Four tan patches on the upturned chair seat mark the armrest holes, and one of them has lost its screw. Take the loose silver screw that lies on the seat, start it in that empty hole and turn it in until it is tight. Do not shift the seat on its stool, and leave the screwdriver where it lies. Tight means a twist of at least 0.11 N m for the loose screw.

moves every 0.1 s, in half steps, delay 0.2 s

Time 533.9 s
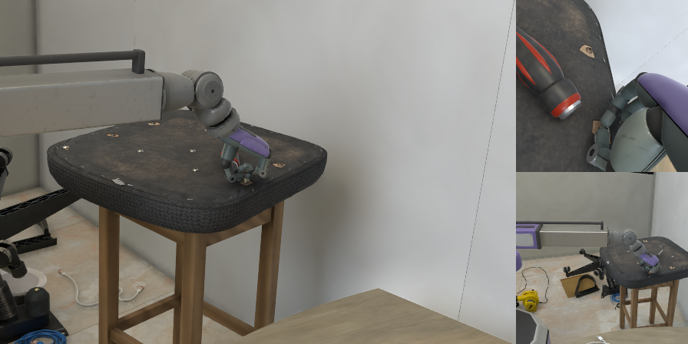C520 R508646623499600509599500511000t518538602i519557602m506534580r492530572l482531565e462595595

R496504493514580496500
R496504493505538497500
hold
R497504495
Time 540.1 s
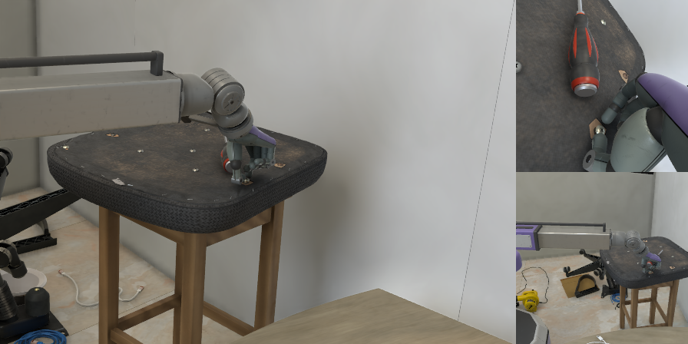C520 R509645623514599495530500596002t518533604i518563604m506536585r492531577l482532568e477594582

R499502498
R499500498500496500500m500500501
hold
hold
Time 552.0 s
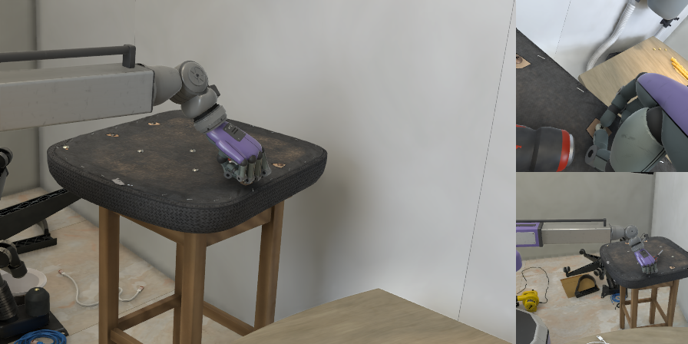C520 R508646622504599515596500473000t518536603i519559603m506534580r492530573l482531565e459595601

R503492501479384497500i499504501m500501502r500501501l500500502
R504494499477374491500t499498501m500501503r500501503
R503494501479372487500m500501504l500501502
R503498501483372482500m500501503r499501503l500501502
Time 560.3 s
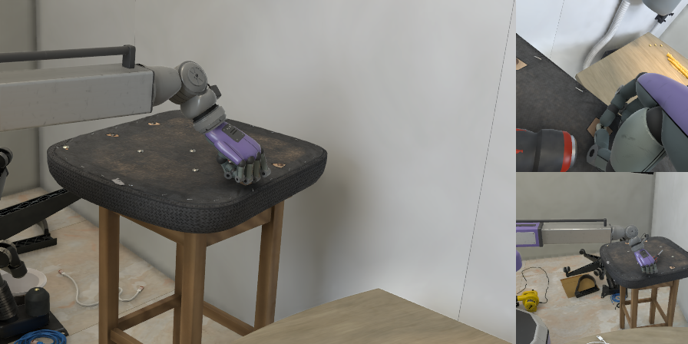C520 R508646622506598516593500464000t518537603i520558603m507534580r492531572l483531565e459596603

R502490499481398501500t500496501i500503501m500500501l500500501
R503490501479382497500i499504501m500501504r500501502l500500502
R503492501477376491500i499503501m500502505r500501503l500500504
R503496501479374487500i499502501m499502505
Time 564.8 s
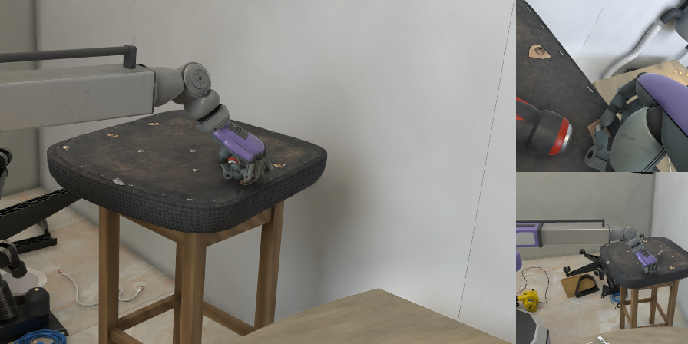C520 R508645622500600509600500505000t518535603i520559604m506534580r491530573l482531564e462594596

R503496501479374487500t500499501m500502505l500500504
R503500501483374482500t499499501m500501503r500501503l500500504
R501502502488376482500m500501503r500501502l500501504
R499504503493394483500r500500502
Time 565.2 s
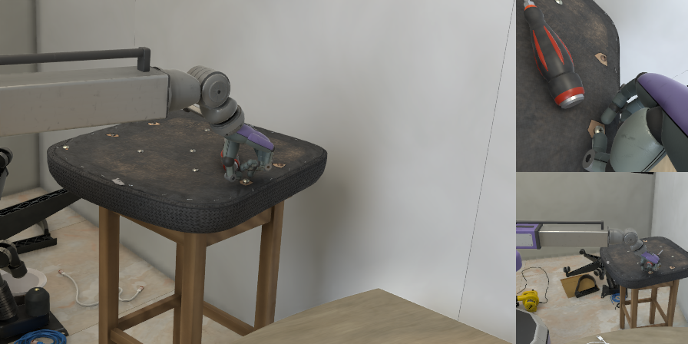C520 R508645622506600495563500578001t518533604i519563605m506535584r492531576l482531568e471593585

R500506500497416485500m500501502r500500501
R499504498500450493500
R499500498501478497500
Rl500500501
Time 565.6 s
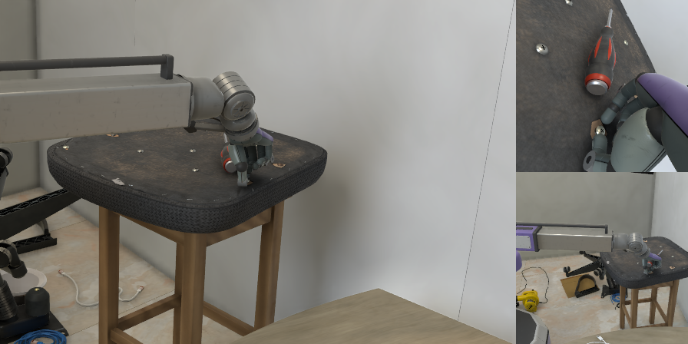C520 R509646623519598498509500600002t517532604i519563605m506536586r492531578l482532570e480595581

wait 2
R499500498t500504500i500497499
R499502498500502500500t500505500i500495499
R499504498
R498504501500504500500t500503500i500496500
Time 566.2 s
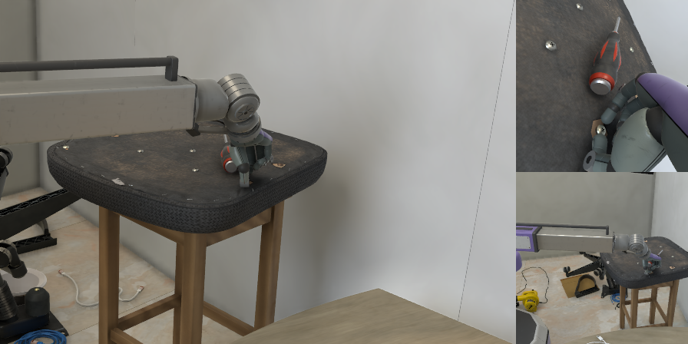C520 R509646623519598499508500600000t517535604i519560604m506536586r492531578l482532570e480595581

Rt500498499i500500501
R499502498499504503500t501502498i501497499m500499499r500500498l501500499
R499502498499508503500m500499496r500499496l501500497
R499502498499514503500t501504499i501497499m500498496
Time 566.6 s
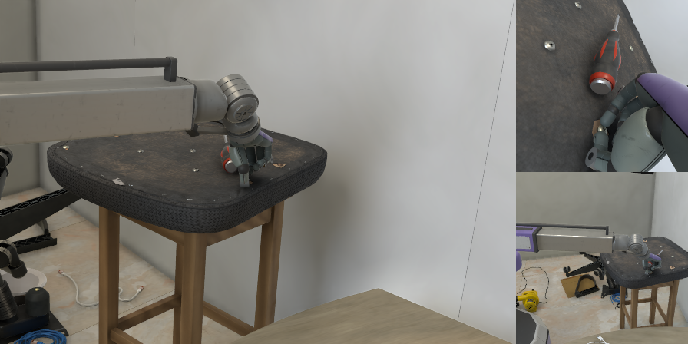C520 R509646623519598498510500600000t517535604i519558603m506536586r492531578l482532570e480595581

R499502498501528504500i500497499m500499496r500499496l501500497
R499502498503544508500m500499497r500499496
R498502497506576513500l501500498
R498504497509606518500
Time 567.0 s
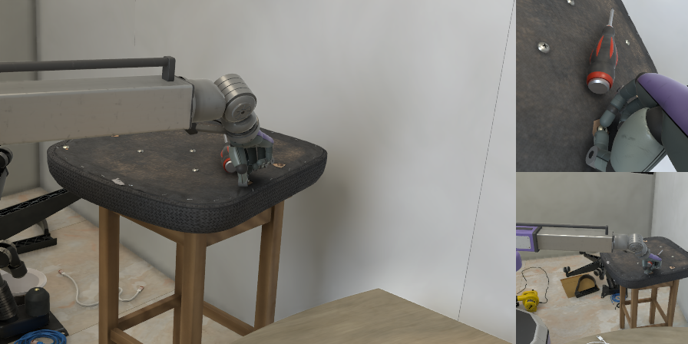C520 R509647623515599496523500597000t517537603i519557603m506534582r492530574l482532567e477595582

R498504497514622517500
R497504495519626514500
R497504495523626509500t501502499i501496498m500500499
R496504493523628506500
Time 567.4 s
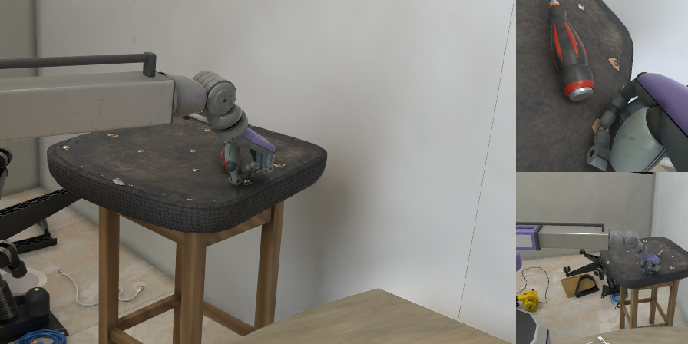C520 R508647623501600498580500560000t518538602i519557603m506534581r492530572l482532565e467595589

R496504493524630501500t500502500
R494504494521620496500i500496499
R496502493514580496500
R497504495505538497500
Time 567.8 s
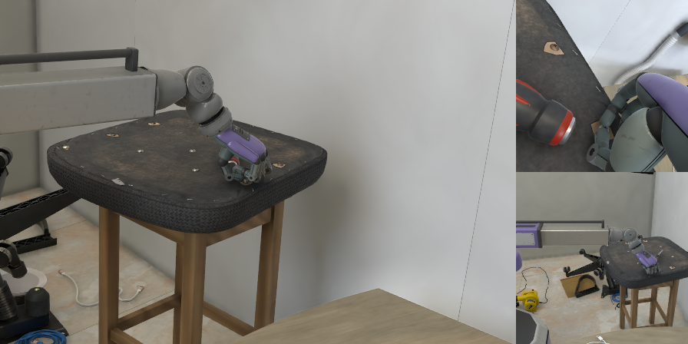C520 R508647623503599515598500480000t518539602i520557602m506534580r492530572l482532565e460596602

hold
R497504495500502500500
hold
hold
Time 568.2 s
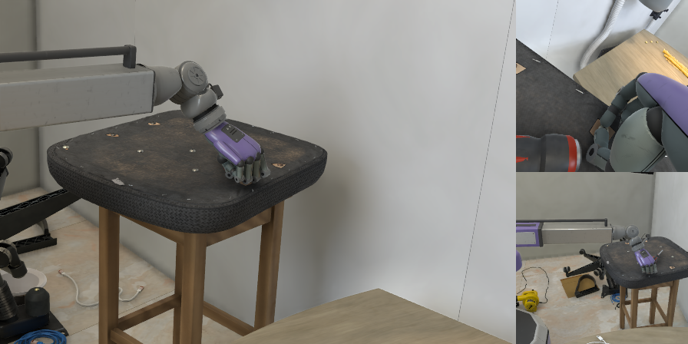C520 R508647623509598517590500456000t518538603i519557603m506534580r492530572l482532565e459597605

R497500495500498500500t499501499i500498499
R497496495498494501500t500501500i500501500r500499500
R497494495498486501500t500499500r500500499
R498492494496476501500r500501500
R499490496491450501500t500498500i500501500r500501500
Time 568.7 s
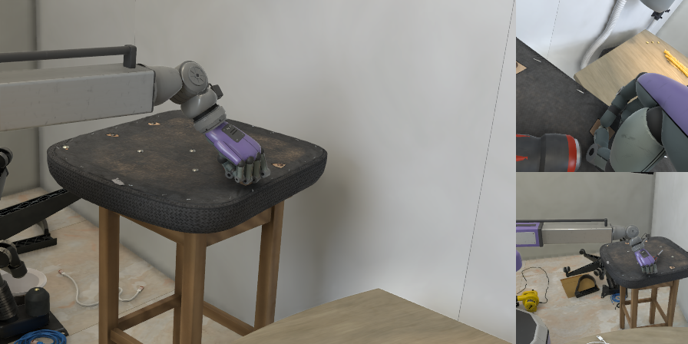C520 R508647623507598517591500458000t519538603i519558603m506534580r492529573l482532565e459596604

R502490499485424503500
R502490499481398501500t500496501i499504501m500500501r500500501l500500501
R503492501479382497500m500501503r500500502l500500502
R503492498478374493500t499497500r499501503
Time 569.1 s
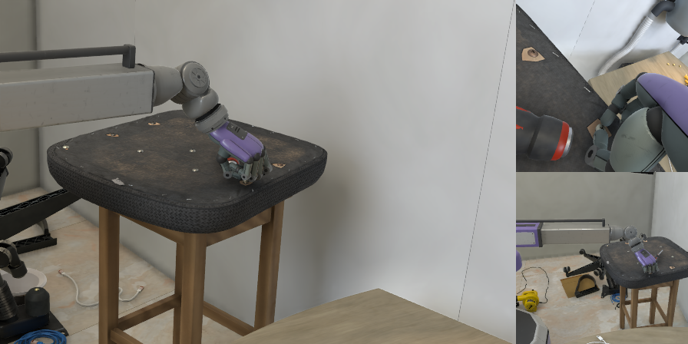C520 R508646622500599510600500495000t519536603i519559603m506534580r492530573l483532565e462594596

R503496501479372487500m500501503r499501503l500501502
R503498501483374482500t499499500i500501501m500501503r499501503l500501502
R501502502488376479500m500501503r500500502l500501502
R501504502493392483500m500501503l500500502
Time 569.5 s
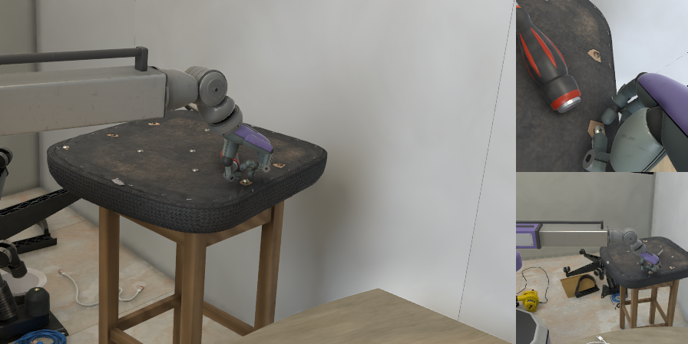C520 R508645622504600496571501571001t518533603i518562604m506535583r491531576l482532567e471593585

R500506500497416485500l500500503
R500504500499450491500
R499500498501480497500
hold
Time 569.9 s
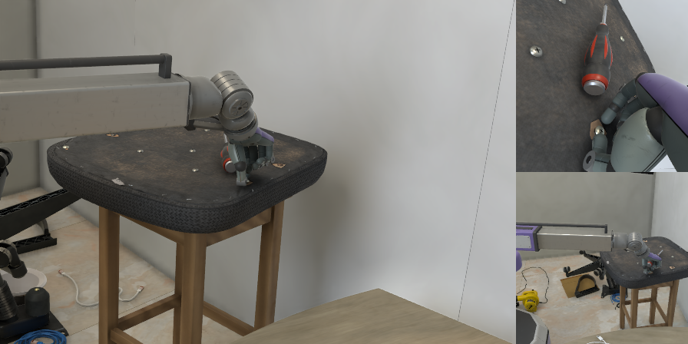C520 R509646623519598498512500599002t517532604i518563605m507536586r491531578l482532570e480595581

hold
R499500498t500502500i500498499
R499502498t500505500i500495499
R499504498500502500500
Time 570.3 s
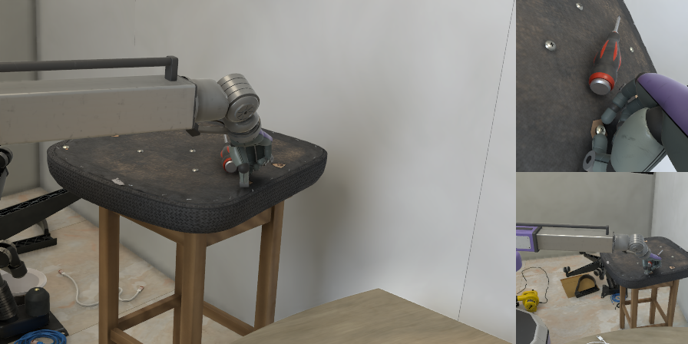C520 R509646623519598499508500600002t517532604i518563605m507536586r491531578l482532570e480595581

R499504498500504500500i501496499
R497504499500504500500t500497500i501496499
R498504501501504502500t500498500i500499500
R500502500499508503500t501502499i500497499m500499499r500500498l501500499
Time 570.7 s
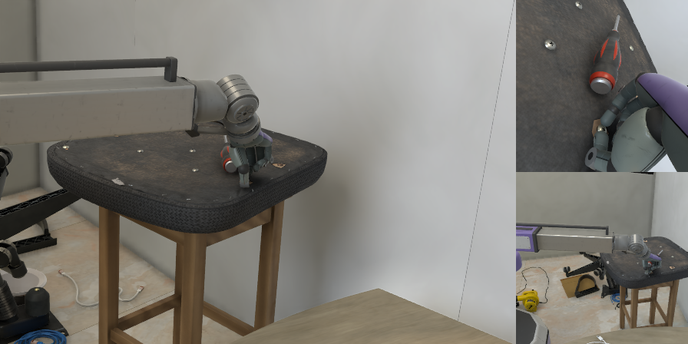C520 R509647623519598498510500600000t517536604i519558603m507536586r491531578l482532570e480595581

R501502497499514503500t501504498i500499500m500499496r500499496l501500497
R501502497501528504500t501505499i500498500m500498496l501499497
R499502498503544508500m500499496r500499496l501499497
R499504498506576513500t500502499m500499497r500499496
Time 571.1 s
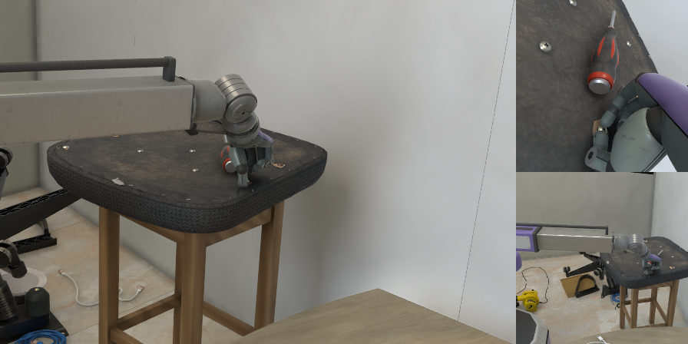C520 R509647623516599497519500598000t518537603i519557603m507535583r491530576l482532567e478595581

R499504496509606518500
R499504496515622519500
R498504497520626516500
R497504495521628510500
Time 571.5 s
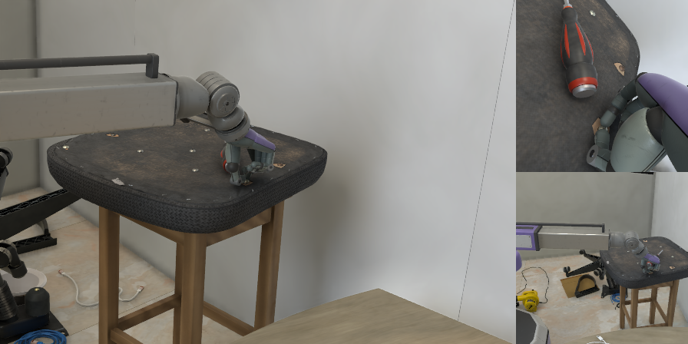C520 R508647622502600497573500568000t517538602i519557603m507534581r492530573l483531565e469595586

R497504495522628504500
R495504496524630501500
R495504496524622496500
R495504496514582496500
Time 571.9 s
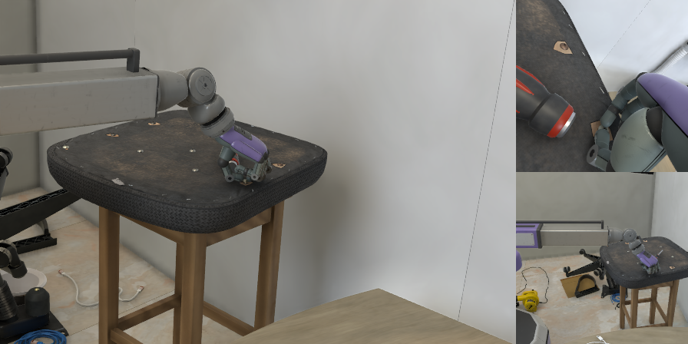C520 R508647623501599513600500490000t518538603i519557603m507534581r492530573l483531565e461596598

R495504496505536497500
hold
R498504497500502500500
hold
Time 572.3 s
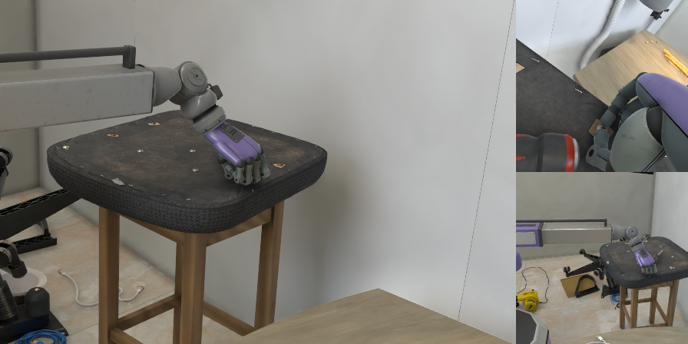C520 R508647623509598518590500456000t518538603i519557603m507534581r492530573l483531565e459597605

R496502498500500500500i500498500
R496498498498496501500t501500500i500501500r500501500
R497496499498490501500t500499500r500500501
R499494498497482502500r500499500
R499492498494464502500t500498500i500501501r500500499
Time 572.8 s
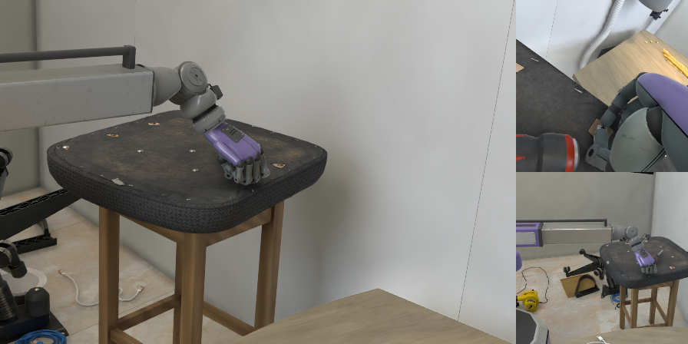C520 R508647623508598517590500457000t519537603i519558603m507534581r492530574l483531565e459596604

R501488497489436502500t500498500i500501500r500500499
R502488499484410501500t500496500i499503500
R503490498480390499500i499504500m500500501r500500501l500500501
R503492501477378494500t499498501i499503501m500501503r500501502l500501502
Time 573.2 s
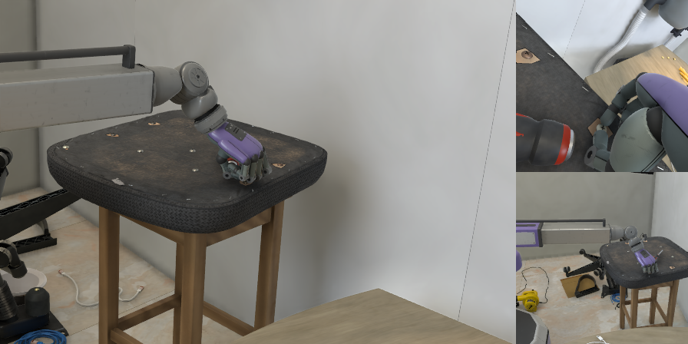C520 R508646622502599513599500487000t519535603i519559603m507534581r492530574l483531565e461595597

R503494501479374490500r500501503
R503498501483374485500i500501501m500501503l500501502
R501500502485374481500m500501503l500501502
R502502499489382481500l500501503
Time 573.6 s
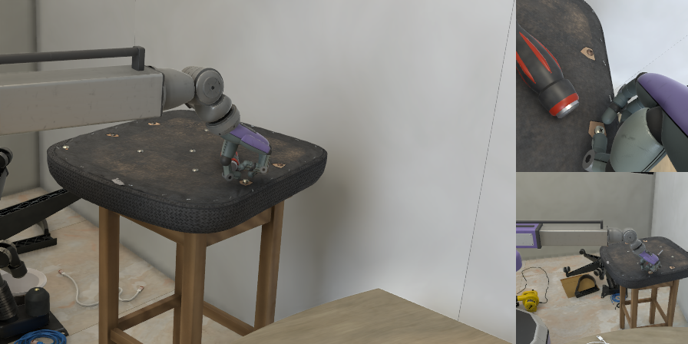C520 R508645622502600497578500563001t518533604i518563604m507535583r492531576l483532567e469593586

R500506500493402483500m499501502r500501501
R500506500499434488500
R498502501501466494500
Rm500500501l500500501
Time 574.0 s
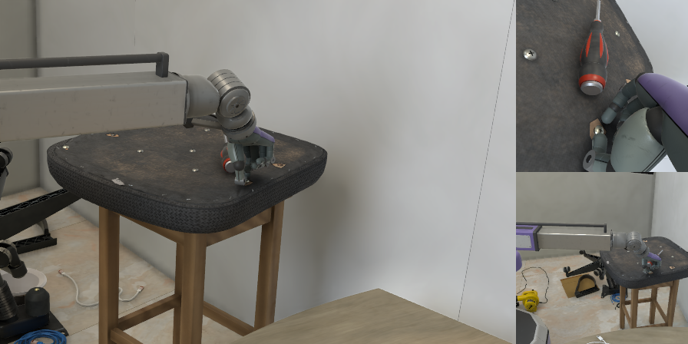C520 R509646623518598497516501599002t518533604i518563604m506536586r492531578l482532569e479594581

R499498498
hold
hold
hold
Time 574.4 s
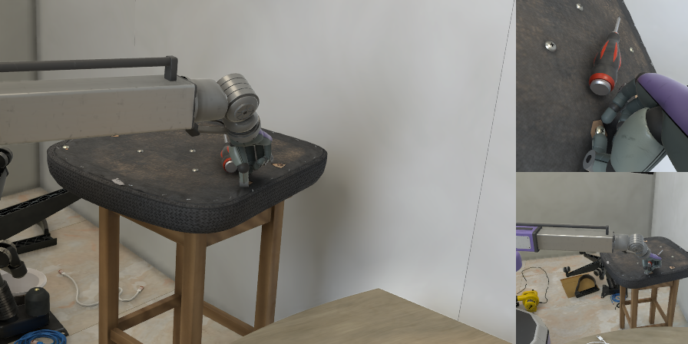C520 R509646623519598499508500600002t518533604i518563604m506536587r492532579l482532570e480595581

Rt500503500i500497500
R499500498t500505500i500496499
R499502498500502500500i501495499
R498502497i501495499
R498502497500504500500t500497500
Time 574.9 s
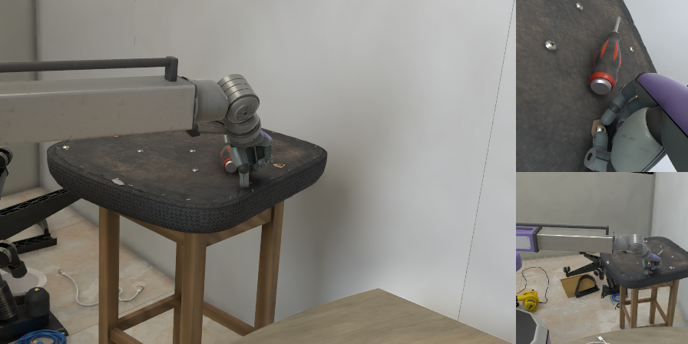C520 R509646623519598499508500600000t518536604i519560604m506536587r492532579l482532570e480595581

R499502498499506503500t500498500i500499500
R499504498499508503500t500501498i500497498m500499498r500499497l500500499
R499502498501510502500m500499496r500499496l501499497
R499502498501516502500t500504499i500497499m500498496r500499496l501499496
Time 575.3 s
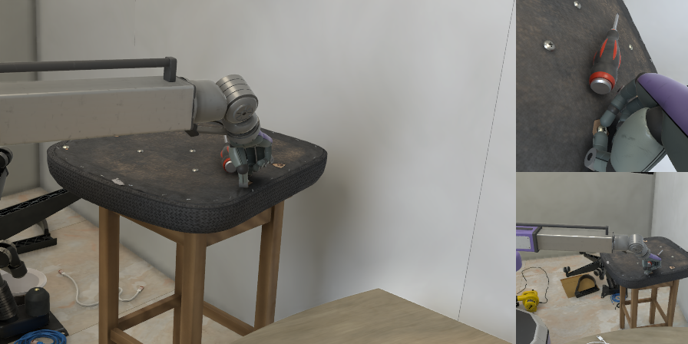C520 R509647623517598498512500599000t518535603i519557603m506536587r492532578l482532570e480595581

R498500497501528504500m500499496r500499496
R499502496503562512500t501502500m500499496r500499496l501500498
R499502496507598517500r500499496
R498504494512618518500
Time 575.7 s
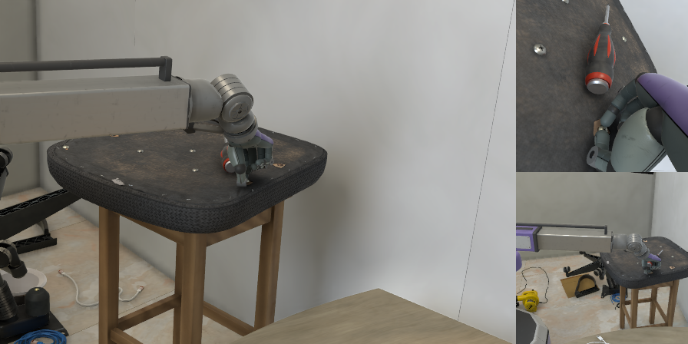C520 R508647622510599495541500591000t517538603i519558603m506534581r492530573l483531565e476595582

R498504494517624515500
R497502492522628512500
R497502492523628509500
R496504493524628503500t500501499
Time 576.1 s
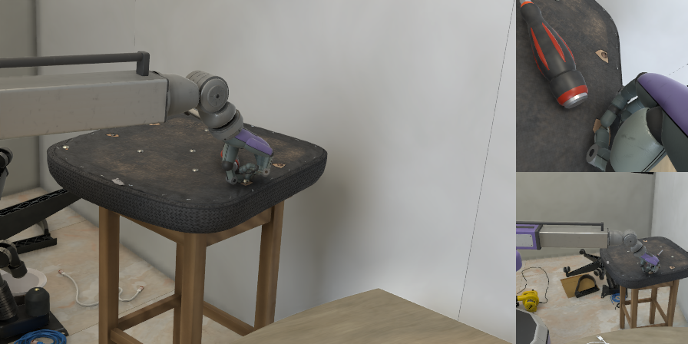C520 R508647623498600505595500531000t518538603i519558603m506534580r492530572l483531565e465595590

R496502493522618497500
R496502493514580496500t499501499
hold
hold
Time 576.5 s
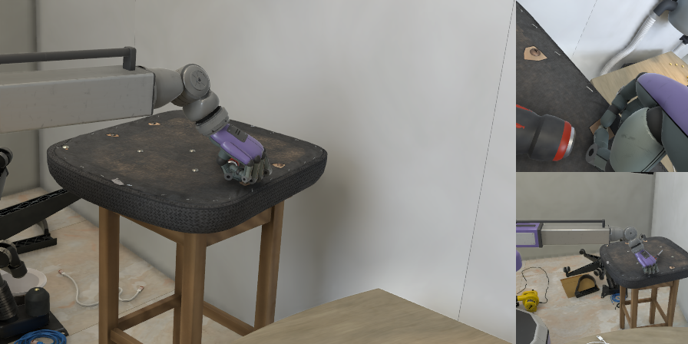C520 R508647623506598516594500467000t519538603i519557603m506534580r492530572l483531565e459596602

R497502495500502500500
hold
hold
R497498495500504500500t499501500i500498500r500500499l501500500
R497494495500508500500t500500499i500500501r500500499l500500499
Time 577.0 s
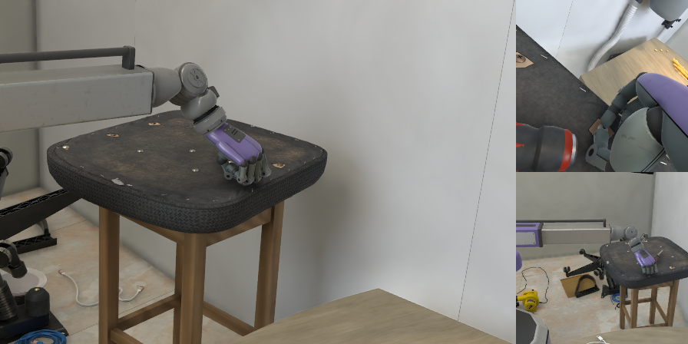C520 R508647623506598516594500465000t519538603i519557603m506534580r492530572l483531565e459596603

R497490495502510499500t500499500i500501500r499500500l500500501
R497490495502510499500r499500500l500500501
R498490497502512499500t500498500i500501499r500500501
R497494499503510501500t500497500i499503500m500501502r500500501l500500502
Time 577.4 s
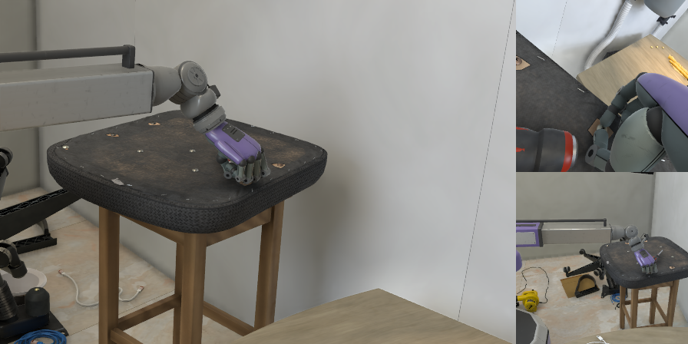C520 R507646622508598516592500460000t519537603i519558603m506534580r492530573l482531565e459596604

Rt499496501i499504502m500501503r500501503l500501502
R499498498502502499500i499504502m500501503l500501502
Rm500501503r500501503l500501502
Rm500501503l500501502
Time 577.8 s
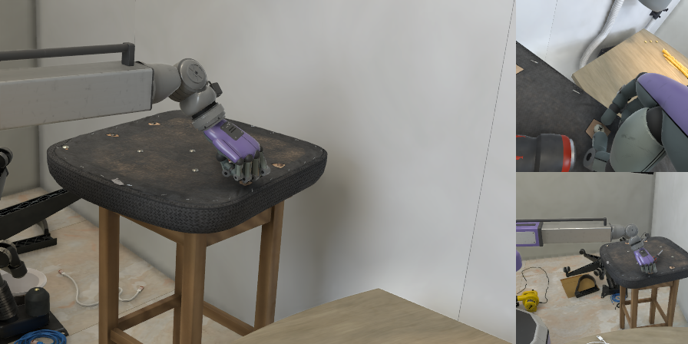C520 R507645622509598517590500456001t518533604i518562605m506535583r492531576l482532567e459595604

Rr500500502l500501504
R500496500497480502500m500501502l500500503
R502494499489442505500
R503494498482408502500m500500501
R503496498478386500500m500500501
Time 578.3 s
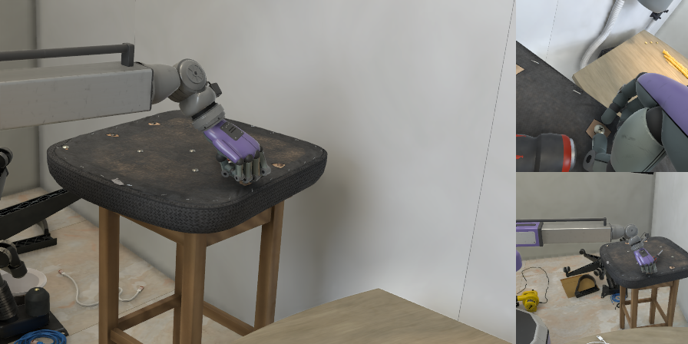C520 R507645622506598516593500464002t518533604i518563605m506536586r492531578l482532570e459595602

R503496501476376497500
R504496499477374491500
R503496501481372486500
R502500499483372482500
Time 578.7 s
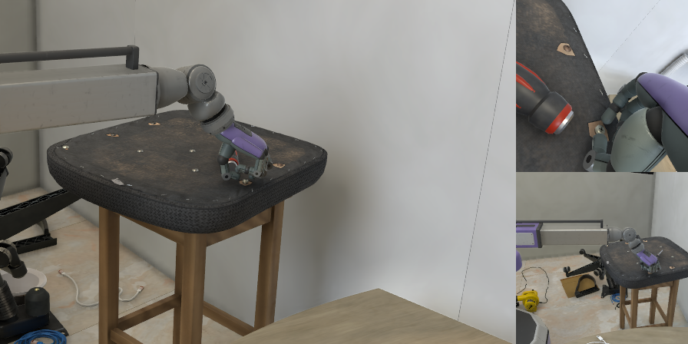C520 R508645622499600502593501537002t518533604i518563605m506536587r492531578l482532570e466593590

R501502502489378481500
R501506502492388481500
R500504500497418485500
R499502498500456493500
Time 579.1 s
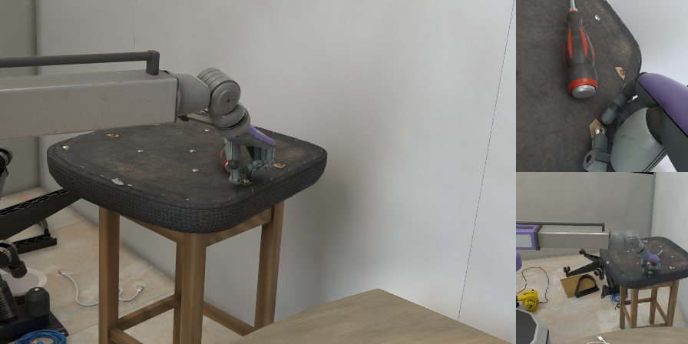C520 R509646622515599495527500596002t518533604i518563605m506536587r492531578l482532570e477594582

hold
hold
hold
Rt500504500i501497499
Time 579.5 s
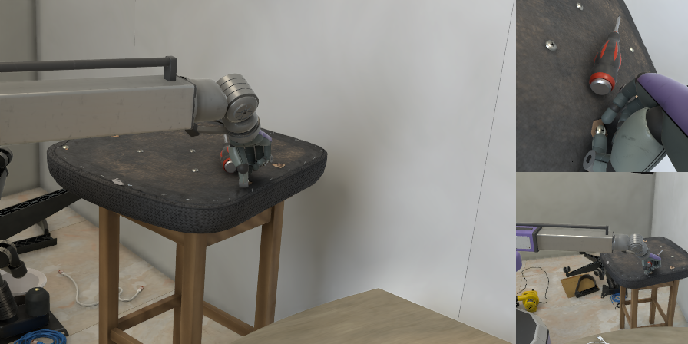C520 R509646622519598499508500600002t518533604i518563605m506536587r492531578l482532570e480595581

R499500498t500505500i501495499
R499502498500502500500
R499502498500504500500i500496499
R499502498500504500500t500497500i500496499
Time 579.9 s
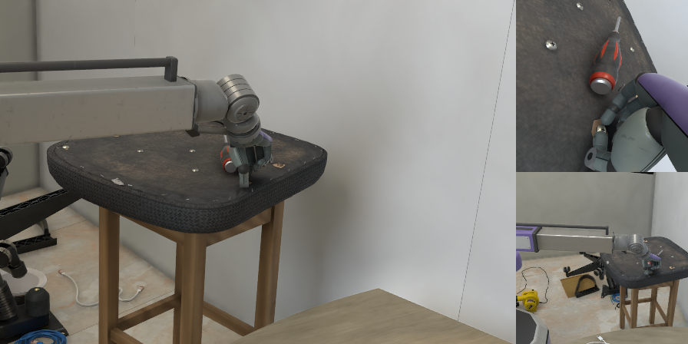C520 R509646622519598499508500600000t518536604i519559604m506536587r492531578l482532570e480595581

R500504500500504500500t500499499i500498499
R500502500501506502500t501502498i501497498m500499497r500500497l501500498
R499502498499510503500m500498496r500499496l501499497
R498500497499516503500t500504499i500497499m500498496r500499496l501499497
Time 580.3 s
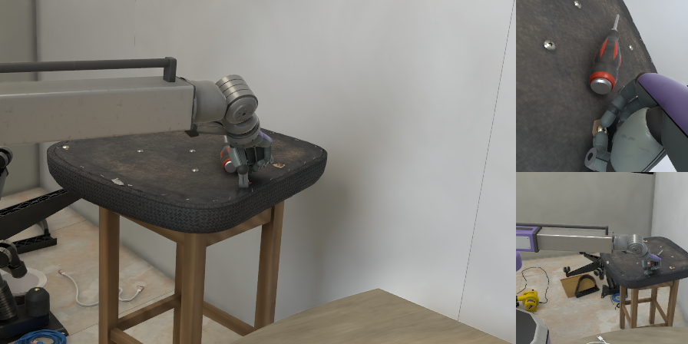C520 R509647623518598498511500599000t518535603i519557602m506536586r492531578l482532570e480595581

R499502498501528504500t500502500i500496499m500499496r500499496l501500497
R499502498505562511500
R499504496509598518500m500500497r500500497
R499504496513620520500
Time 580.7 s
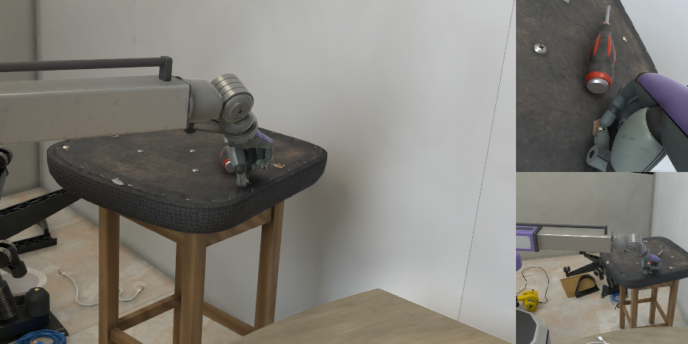C520 R509647622511599495540500591000t517537603i519557603m507534581r492530573l483532565e476595582

R498504497516626516500
R497504495519628511500
R495504496522626507500
R494504494526628502500
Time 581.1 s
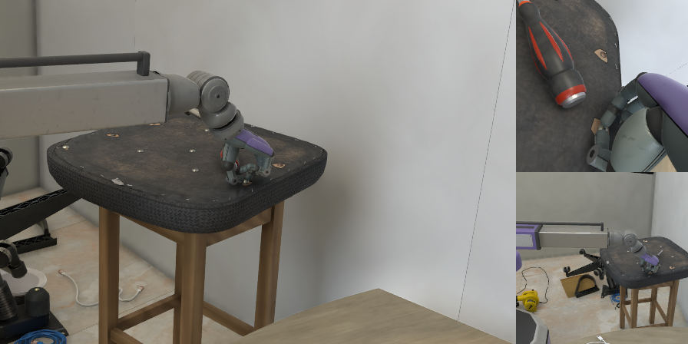C520 R508647622499600502591500541000t517538603i519557603m507534579r492530573l483532565e465595590

R495504496523620499500t501502499m500499500r500500498l501500500
R495502496515580497500
R496502498505536497500
R498502497
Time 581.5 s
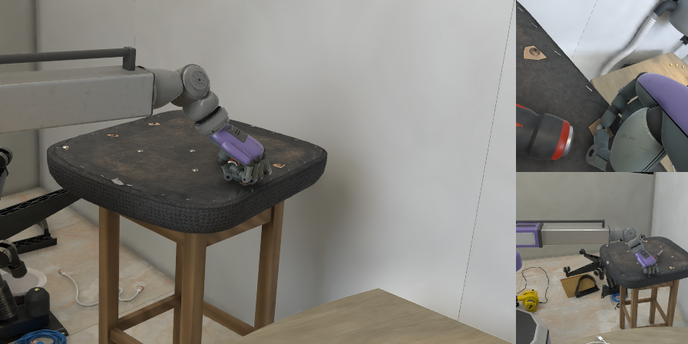C520 R508647622505599516595500469000t518538603i519557603m507534580r492530572l483531565e459596602

R498502497500502500500
hold
R498500497500504500500t500501499i501498499r500500499
R498496497500506500500t499500500i500500501r500500501
R498492497502508499500t500499500i500501500r499500500
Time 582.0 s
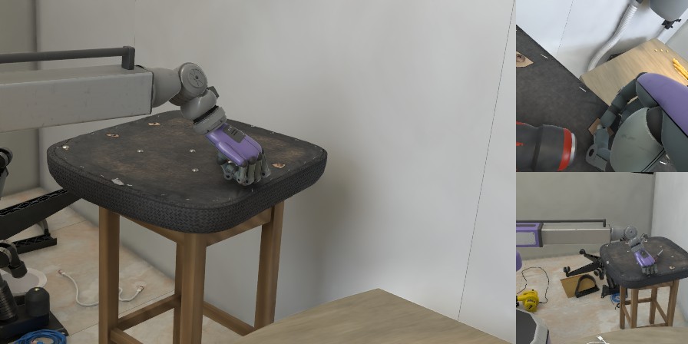C520 R508647622506598516594500465000t518538603i519557603m507534580r492530572l483531564e459596603

R498490497502510499500r500500499
R498490497502512499500t500498500i499501500r500500499
R497492499502512499500t500498500i499502500m500500501r501500500l500500501
R498496501502508499500t500496501i499505501m500501503r500500503l500500502
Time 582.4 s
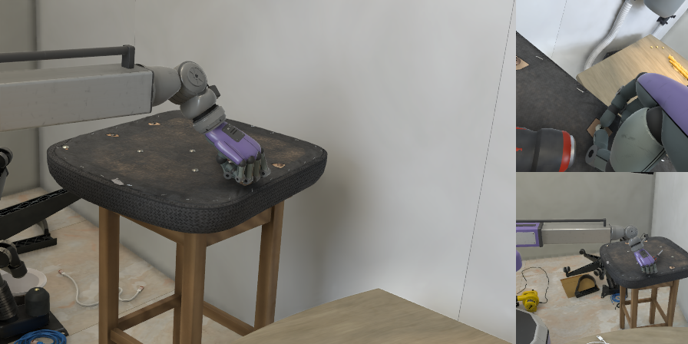C520 R507646622508598516591500459000t518537603i519558603m507534580r492530572l483531565e459596604

Rr499501503l500500504
Rt499498500m500501503r499501503l500500504
Rt499499500i500501501m500501503r499501503
Rm500501503l500501502
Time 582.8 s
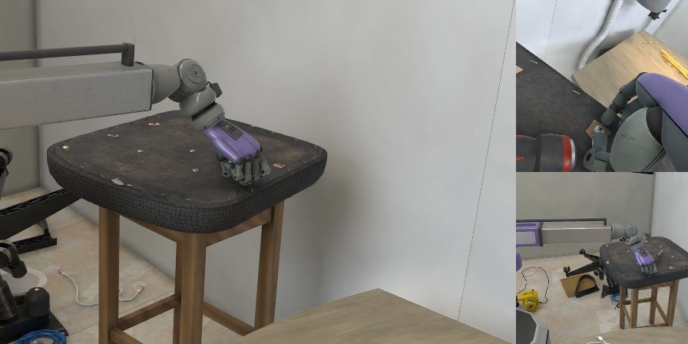C520 R507646622509598517590499455001t518533604i518562604m507534582r492531575l483531567e458596605

R499496498500494500500m499501503l500501502
R501494497494462502500
R502494499486424504500
R503494498481394503500m500501501
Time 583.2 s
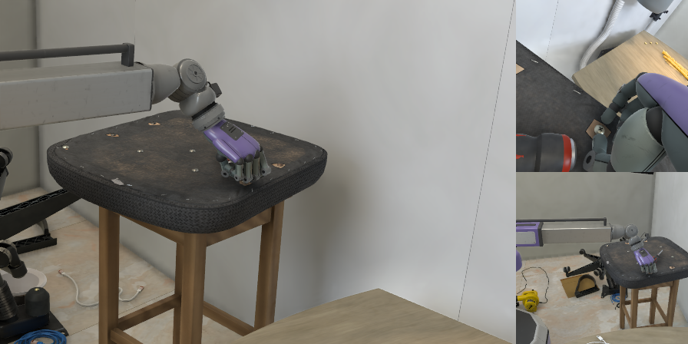C520 R507645622507598516593499463002t517532604i518563605m506536586r491531578l482532570e459595603

R503496498478380500500
R504496499477374494500
R503496501478374488500
R503498501482374483500
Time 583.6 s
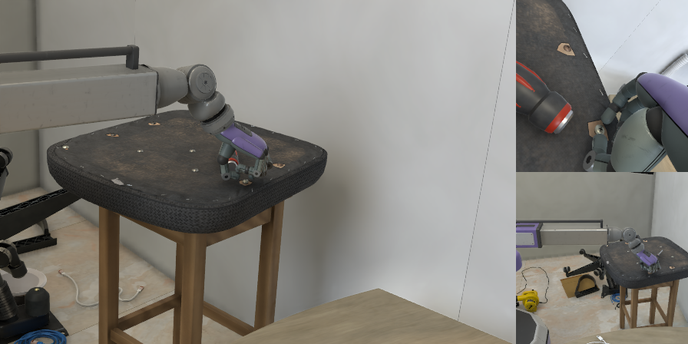C520 R508645622499600502593501538002t517532604i518563605m506536587r491531578l482532570e465594590

R501500502488376482500
R502504499492384481500
R500506500495398482500
R500504500499438488500
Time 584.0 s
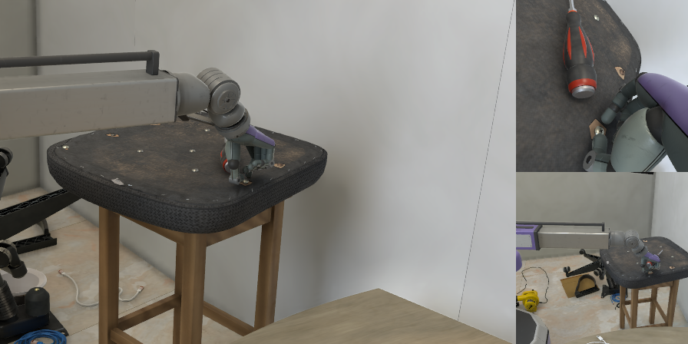C520 R509645622513599495535500594002t517532604i518563605m506536587r491531578l482532570e475594582

R500500500499472496500
R499498498500494500500
hold
hold
